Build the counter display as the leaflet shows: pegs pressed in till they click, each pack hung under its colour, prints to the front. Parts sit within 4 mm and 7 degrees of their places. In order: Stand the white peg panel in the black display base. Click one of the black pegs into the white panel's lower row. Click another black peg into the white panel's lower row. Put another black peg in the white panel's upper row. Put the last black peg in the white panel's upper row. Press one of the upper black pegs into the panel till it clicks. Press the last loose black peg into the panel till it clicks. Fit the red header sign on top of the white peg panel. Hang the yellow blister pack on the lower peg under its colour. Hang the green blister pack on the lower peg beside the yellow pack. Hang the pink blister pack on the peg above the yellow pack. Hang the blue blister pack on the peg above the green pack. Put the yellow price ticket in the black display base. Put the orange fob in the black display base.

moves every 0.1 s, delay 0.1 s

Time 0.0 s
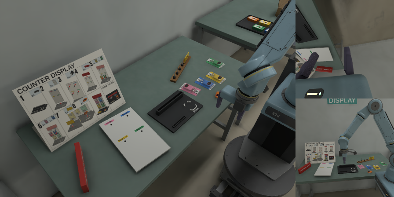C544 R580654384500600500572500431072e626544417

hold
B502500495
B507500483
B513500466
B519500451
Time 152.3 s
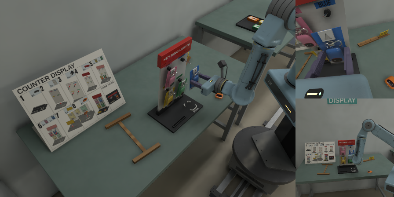C544 R557661452429505571571498571049e610579425

R492496506508499511500
R491498509505499507500
R493500507
hold
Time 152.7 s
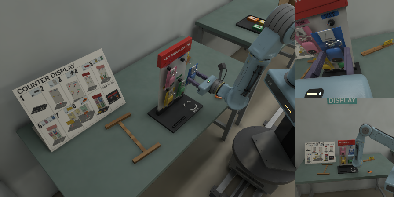C544 R554660454429491569570501572049e608585421

hold
hold
R500492502500499500500
R499486504500498500500
R498488505
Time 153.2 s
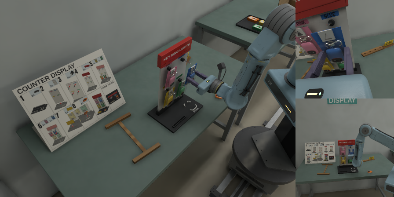C544 R553658455428491569569501573049e609582422

R496494505
R494498505
R492499507
R490501509
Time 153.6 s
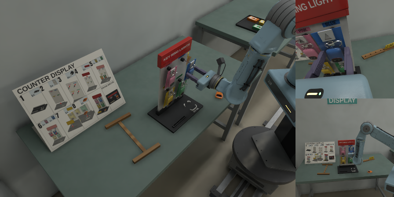C544 R551656457427491568568501573049e609581424

R490501510
R492501508
R494501506e496502508
R496502503
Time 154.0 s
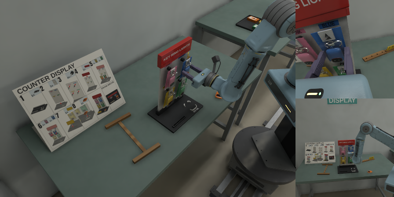C544 R547656461427491568568501573049e607582427

R498503502
hold
hold
hold
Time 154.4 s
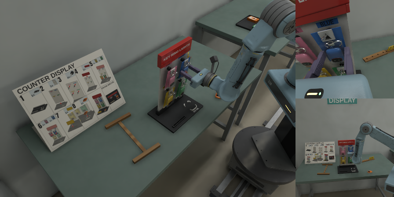C544 R546657461427491568568501573049e606583427

R502500501500500500510
R503500502500500500509
hold
hold
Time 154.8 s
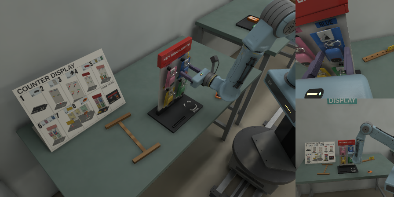C544 R547657462427491568568500573058e607583427

hold
hold
hold
R507499494
R514500487
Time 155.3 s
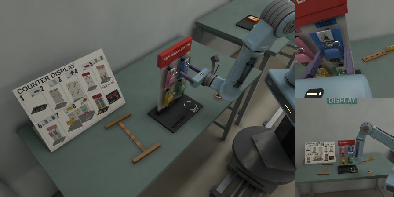C544 R548657461427491568568500573058e607582427

R519501484498502500500
R521503488494505499492
R524507499490508499500
R525511510487511498486
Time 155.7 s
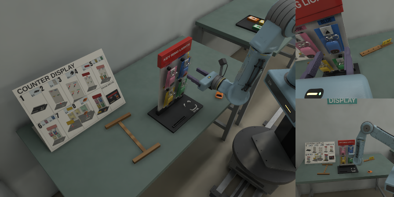C544 R558658457432498573573506568051e610580425

R523514521485512498500e494490529
R521515528485512498495e492491536
R517515535485513497500
R513516539485513497494
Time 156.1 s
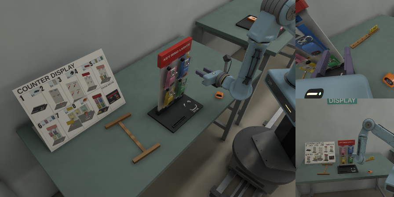C544 R567665468446518583584516551039e607576439

R510516544485512497500
R506516545485512498495
R503516547485512498500e500496554
R500516548485512497496e502498556
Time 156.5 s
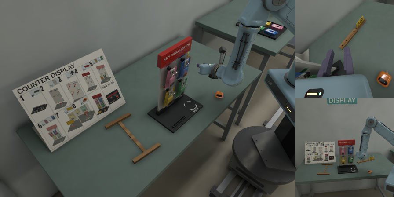C544 R569672488463538585593521531028e605574460

R497516550485512497500
R495516550485512498500
R494516550485512497500
R493515548485512497500
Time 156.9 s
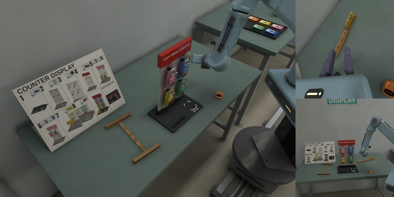C544 R567679510481558579597521508024e607574482

R493515546485512498500e510510548
R492516546485512498497
R493517543485512497500
R492516540485512497500
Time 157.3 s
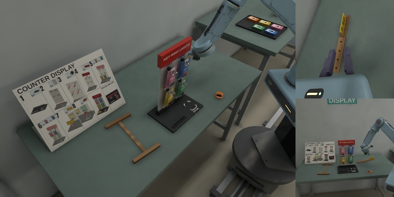C544 R563685529497575566598516486021e610580501

R493516537485512498500
R495516533485512498500e507525537
R496517527486512497500e506529534
R497519523487511497500e504530528
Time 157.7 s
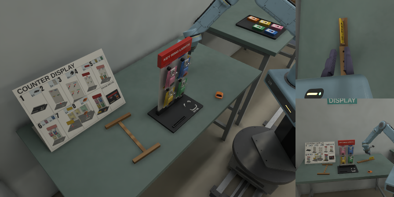C544 R560693544512588547594506465021e613591517

R498520512490508498500
R500519505494505499500
R500512500
hold
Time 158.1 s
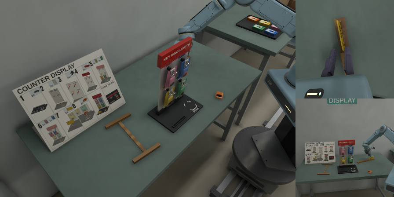C544 R560700547518592536590500457021e612600522

hold
hold
R498509501500500501495
R496517502500501501492
